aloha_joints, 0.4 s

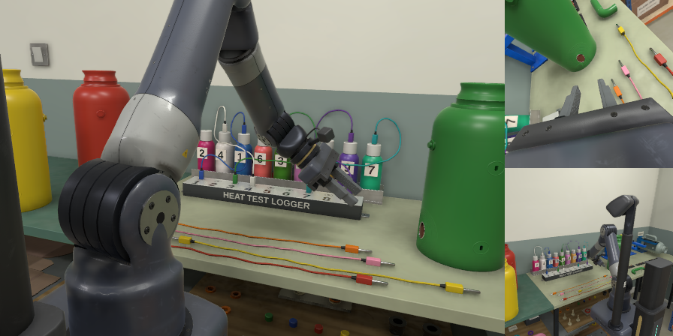R joints 9 39 94 -70 53 -39, 514 -244 120, 12 -78 -61, -96 8 -29, 36. Torso joints 432. Base. Camera -308 -289 375, 92 31 -25, 32 -95 2
[0.163, 0.684, 1.639, -1.217, 0.929, -0.675, 0.32, 0.432, 0.000, 0.000, 0.000]

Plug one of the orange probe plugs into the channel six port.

[0.165, 0.797, 1.705, -1.323, 0.957, -0.735, 0.32, 0.432, 0.000, 0.000, 0.000]
